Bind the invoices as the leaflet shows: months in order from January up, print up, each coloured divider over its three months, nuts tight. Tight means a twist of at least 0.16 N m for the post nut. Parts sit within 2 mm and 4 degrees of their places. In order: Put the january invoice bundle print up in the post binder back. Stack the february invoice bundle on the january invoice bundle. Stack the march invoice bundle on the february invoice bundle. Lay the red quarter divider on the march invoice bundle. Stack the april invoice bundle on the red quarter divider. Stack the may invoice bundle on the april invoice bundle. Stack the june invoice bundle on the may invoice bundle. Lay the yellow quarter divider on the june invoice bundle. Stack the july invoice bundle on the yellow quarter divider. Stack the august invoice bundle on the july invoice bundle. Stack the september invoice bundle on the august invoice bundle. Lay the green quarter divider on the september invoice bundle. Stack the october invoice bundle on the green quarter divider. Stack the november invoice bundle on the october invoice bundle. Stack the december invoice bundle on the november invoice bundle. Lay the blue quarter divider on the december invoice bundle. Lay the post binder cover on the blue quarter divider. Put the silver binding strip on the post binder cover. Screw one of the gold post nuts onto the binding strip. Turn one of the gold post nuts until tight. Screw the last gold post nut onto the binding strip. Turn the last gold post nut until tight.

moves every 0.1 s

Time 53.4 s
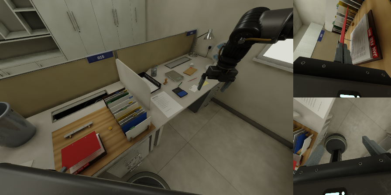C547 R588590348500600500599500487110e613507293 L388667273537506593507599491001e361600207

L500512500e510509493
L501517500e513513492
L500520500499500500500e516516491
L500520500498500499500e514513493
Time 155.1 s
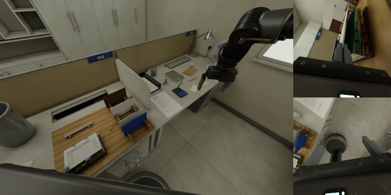C547 R588590348500600500599500487110e613507293 L387674273536507593509599490004e394613181

hold
hold
L498499494
L494499484
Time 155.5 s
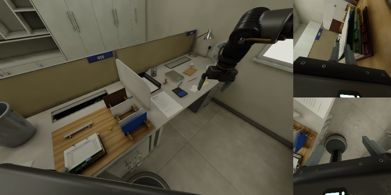C547 R588590348500600500599500487110e613507293 L387674271536506593509599490016e394612181

L492496478498500499500
L493489478495500496500
L498481486491500493500
L505476499487500490500
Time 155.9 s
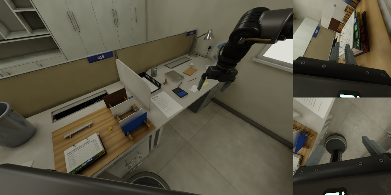C547 R588590348500600500599500487110e614507293 L385668264537513592516597480016e394605175

L511474511485500488497
L517474519484500488500e511493488
L521477525485500488500e513503495
L524479529485500488500e511512503
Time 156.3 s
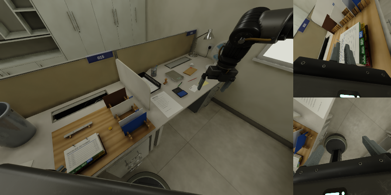C547 R588590348500600500599500487110e613507293 L393657273540528587533585458013e399602170

L528481534485501488500e503514509
L531483538485501489500
L533486540485500489500
L534488541485500489500
